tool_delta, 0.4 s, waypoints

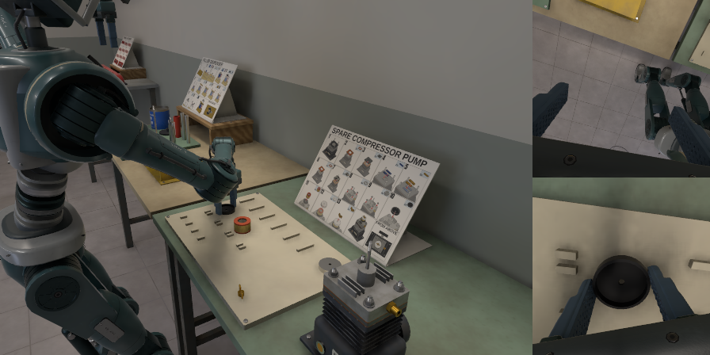R -131 590 1104, 0 100 -1, 62 1 79, 57. L -516 93 1309, 0 100 0, 60 0 -80, 110. Base. Camera 605, 0 40 92, 100 0 0

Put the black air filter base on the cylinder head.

R374442420500500500497 L500500500 B500500500
